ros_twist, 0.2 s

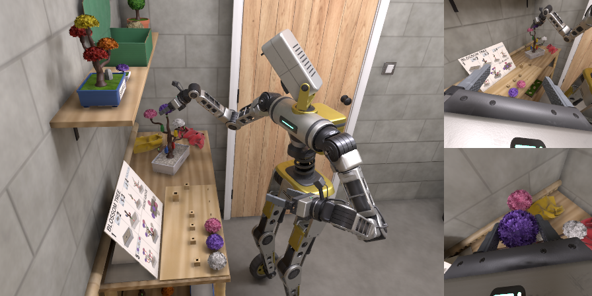R 452 -593 343, 59 -53 -61, -67 -74 -2, 70. L 327 274 384, 35 -92 -19, -91 -28 -31, 110. Base. Camera 861 902 1034, -39 -77 -51, -90 43 3

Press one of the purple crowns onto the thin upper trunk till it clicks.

right_twist: {linear: {x: -0.002, y: 0.003, z: -0.024}, angular: {x: 0.00, y: 0.00, z: 0.00}}
right_gripper: {position: 0.060}
left_twist: {linear: {x: 0.000, y: 0.000, z: 0.000}, angular: {x: 0.00, y: 0.00, z: 0.00}}
left_gripper: {position: 0.110}
cmd_vel: {linear: {x: 0.000, y: 0.000}, angular: {z: 0.00}}
